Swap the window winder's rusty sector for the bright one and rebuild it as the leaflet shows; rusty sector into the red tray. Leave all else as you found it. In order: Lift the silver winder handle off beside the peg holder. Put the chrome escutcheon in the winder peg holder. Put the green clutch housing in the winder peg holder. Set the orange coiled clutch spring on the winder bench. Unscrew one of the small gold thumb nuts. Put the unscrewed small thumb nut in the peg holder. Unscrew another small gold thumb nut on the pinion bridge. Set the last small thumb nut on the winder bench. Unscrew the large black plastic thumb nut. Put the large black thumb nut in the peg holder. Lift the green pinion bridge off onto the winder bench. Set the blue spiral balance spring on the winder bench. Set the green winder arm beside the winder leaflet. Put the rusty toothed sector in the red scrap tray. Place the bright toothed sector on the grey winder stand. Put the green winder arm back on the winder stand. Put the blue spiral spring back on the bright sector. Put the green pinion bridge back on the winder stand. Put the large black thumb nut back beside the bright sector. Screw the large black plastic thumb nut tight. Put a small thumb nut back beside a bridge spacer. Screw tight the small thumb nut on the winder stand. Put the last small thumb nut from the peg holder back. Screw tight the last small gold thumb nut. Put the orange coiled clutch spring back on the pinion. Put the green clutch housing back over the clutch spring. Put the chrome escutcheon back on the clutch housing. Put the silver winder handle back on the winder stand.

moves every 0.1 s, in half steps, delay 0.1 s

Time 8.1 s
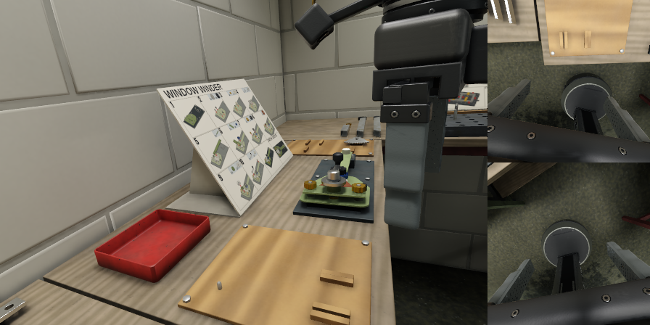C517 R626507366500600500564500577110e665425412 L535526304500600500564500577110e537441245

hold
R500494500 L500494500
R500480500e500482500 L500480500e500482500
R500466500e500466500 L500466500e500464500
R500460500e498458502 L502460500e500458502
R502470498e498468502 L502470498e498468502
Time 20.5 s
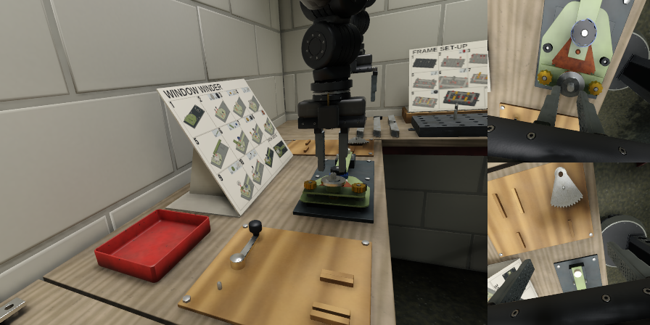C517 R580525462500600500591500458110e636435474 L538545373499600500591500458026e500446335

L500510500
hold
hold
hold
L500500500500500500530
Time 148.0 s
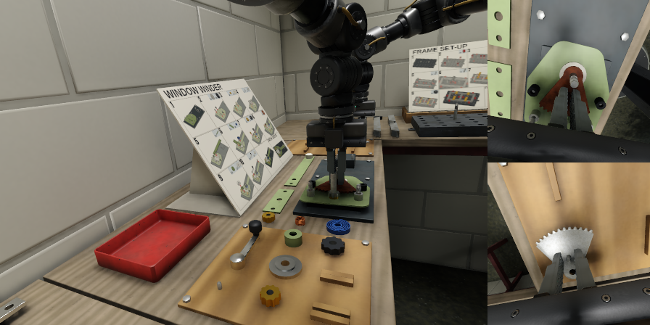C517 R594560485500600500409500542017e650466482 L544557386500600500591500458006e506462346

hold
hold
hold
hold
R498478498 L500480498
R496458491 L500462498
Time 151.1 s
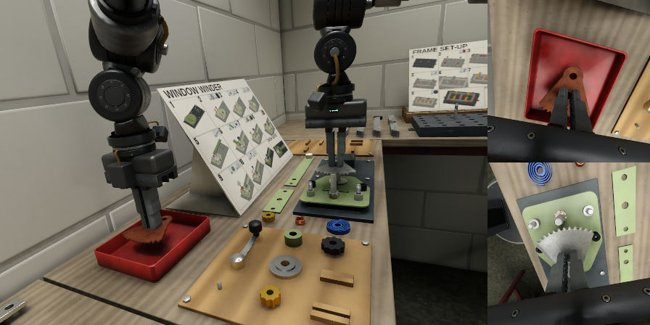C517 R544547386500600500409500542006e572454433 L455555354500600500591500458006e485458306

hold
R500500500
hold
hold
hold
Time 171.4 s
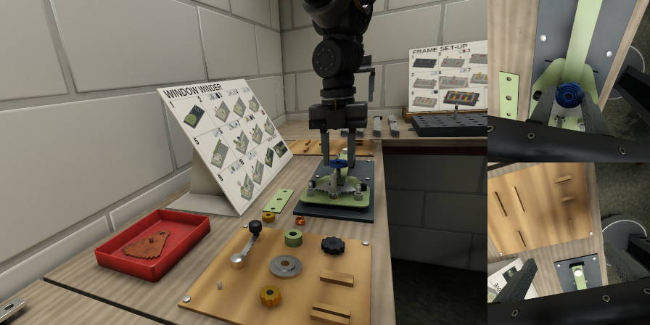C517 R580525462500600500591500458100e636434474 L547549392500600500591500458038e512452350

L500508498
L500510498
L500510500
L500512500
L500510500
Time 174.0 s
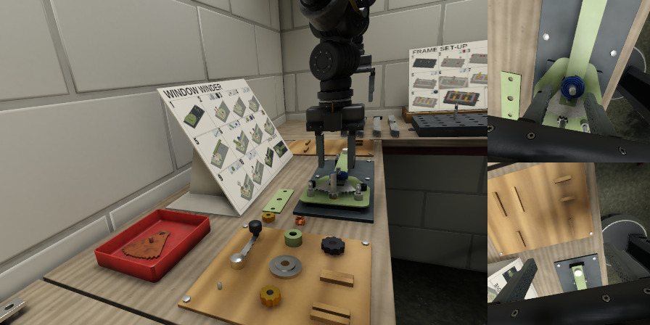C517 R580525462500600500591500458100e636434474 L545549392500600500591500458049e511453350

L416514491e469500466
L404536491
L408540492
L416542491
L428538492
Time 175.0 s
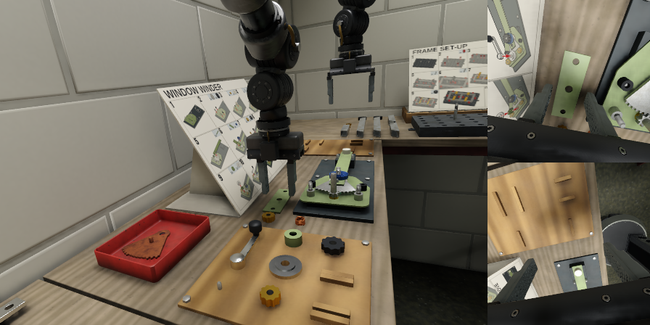C517 R580525462500600500591500458100e636434474 L513561388500600500591500458049e499460337

hold
hold
hold
L498510500
L498520500
L500522500
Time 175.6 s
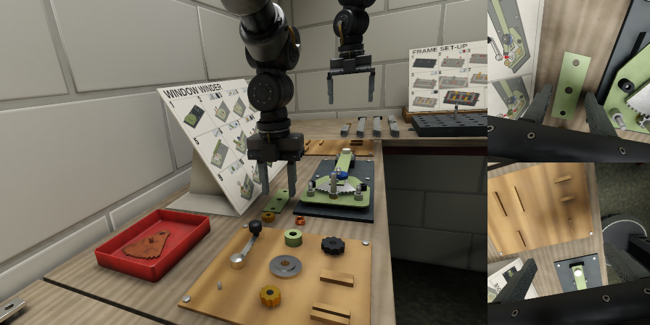C517 R580525462500600500591500458100e636434474 L513562388500600500591500458049e499460337

L500518500
L500512498
hold
hold
L500500500500500500460
L500500500500500500460
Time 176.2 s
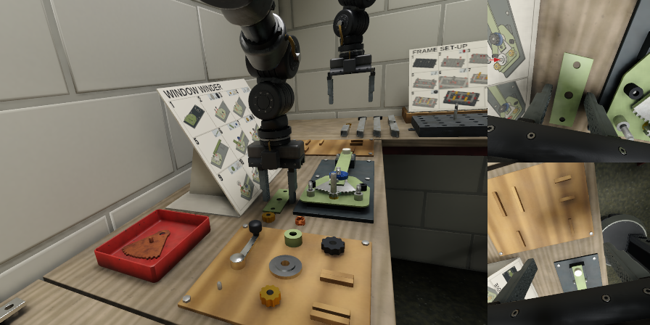C517 R580525462500600500591500458100e636434474 L513565388500600500591500458049e499463338

L500500500500500500460
L500500500500500500461
hold
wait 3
L500482500500502500500
L505460497500508500500
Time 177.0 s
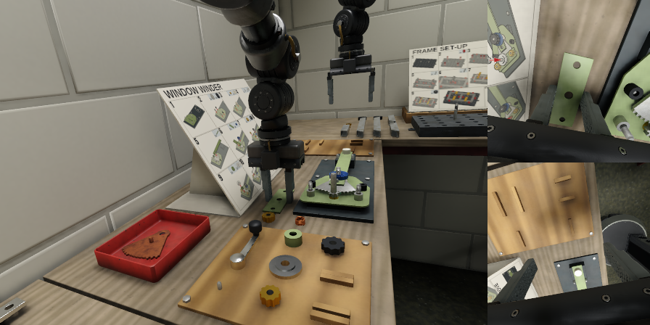C517 R580525462500600500591500458100e636434474 L513565388500600500591500458037e499463338

L516438491500528500500e504440493
L531430482500552500500
L543438475500572500500
L548454470500584500500
L548464470500590500500
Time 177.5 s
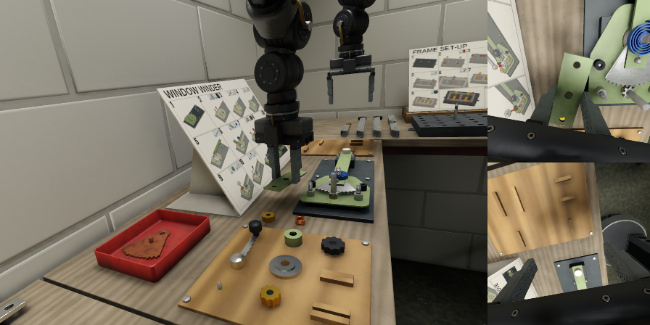C517 R580525462500600500591500458100e636434474 L519551385500600500572500431037e500450336

L547466472500590500500e515452497
L550466470498590500500e518452500
L552464471498590500500e518454500
L551468473500588500500e516462500
L545478473500580500500e516470502
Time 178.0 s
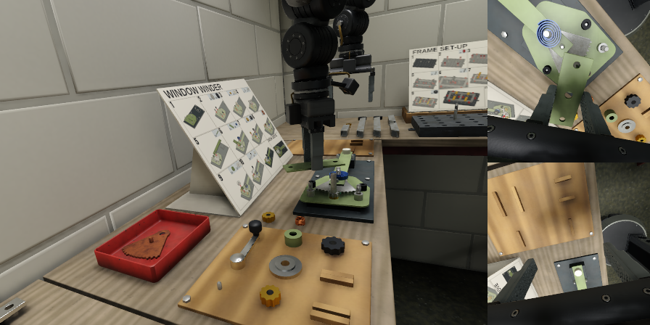C517 R580525462500600500591500458100e636434474 L532542378500600500500500400037e504438335

L529502480498554500500e507492506
L515522489498528498500e502512511
L505524497500510498500
L500516500
L500510500
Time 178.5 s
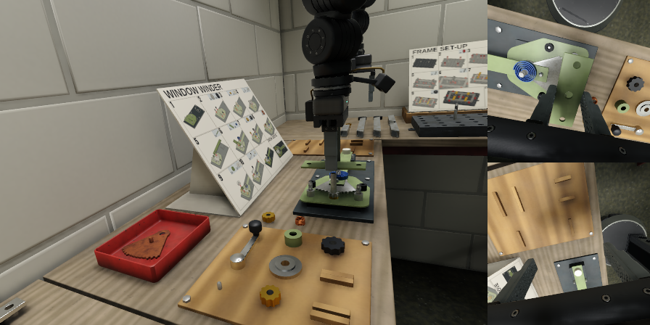C517 R580525462500600500591500458100e636434474 L538543374500600500458500409037e505437337

L502508500
hold
L500502500
hold
hold
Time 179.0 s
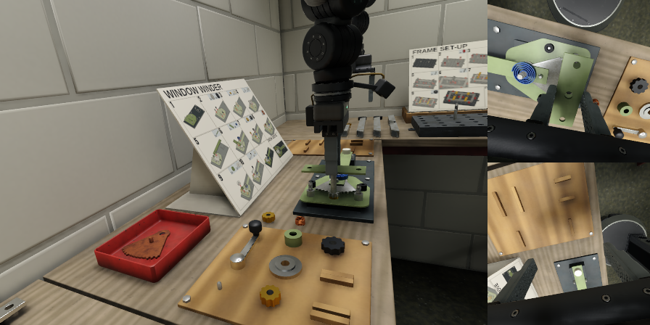C517 R580525462500600500591500458100e636434474 L539545374500600501458501409037e505438337

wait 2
L500500498
L500504498
L500506498
L500506500
L500504500
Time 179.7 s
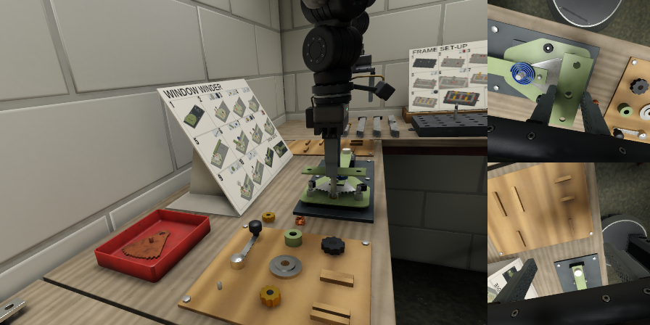C517 R580525462500600500591500458100e636434474 L539546373500600501459501409037e505439337

L500504500
L500506498
L500510498
L500512500
L500512500
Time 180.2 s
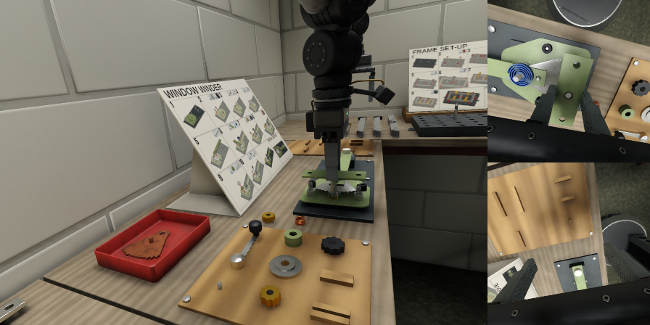C517 R580525462500600500591500458100e636434474 L539548373500600500459501409037e505441338

L502510500
L502510500
L500508500
L500506500
L500504500
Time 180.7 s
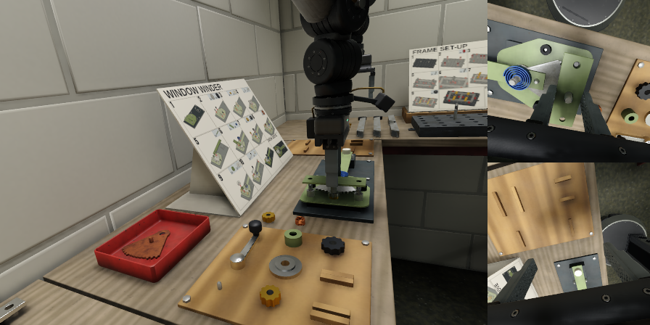C517 R580525462500600500591500458100e636434474 L539551374500600500459501409037e504443339

L500506500
L500508500
L500510498
L500510498
L500510500
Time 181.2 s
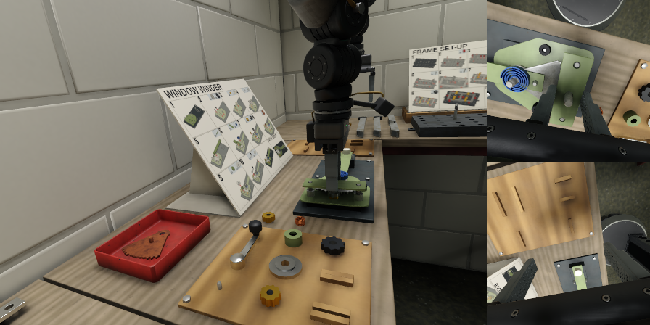C517 R580525462500600500591500458100e636434474 L539553374500600501459501409037e504445339

L500508500
L500506500
L500506498
L500506498
L500504500
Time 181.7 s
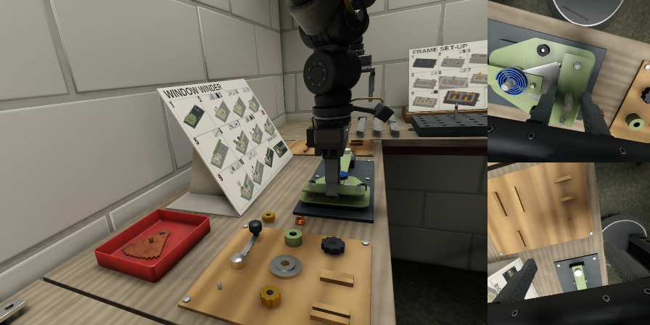C517 R580525462500600500591500458100e636434474 L539555374500600500459501409037e504447340

L500504500
hold
hold
hold
hold
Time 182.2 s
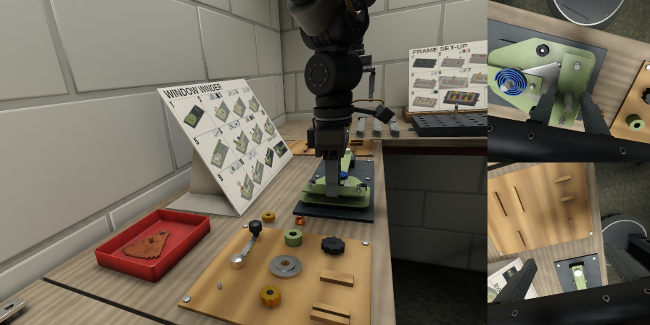C517 R580525462500600500591500458100e636434474 L539556374500600501459501409037e504447340

L502504500
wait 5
L502506500
hold
R500500500 L500508500
hold
hold
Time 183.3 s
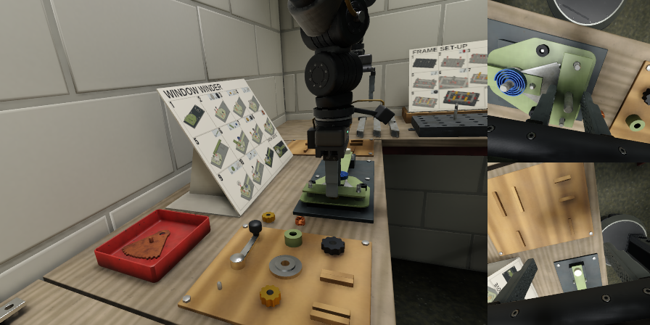C517 R580525462500600500591500458100e636434474 L539556374500600501459501409037e504448340

hold
L498500500500500500500
hold
hold
L500500500
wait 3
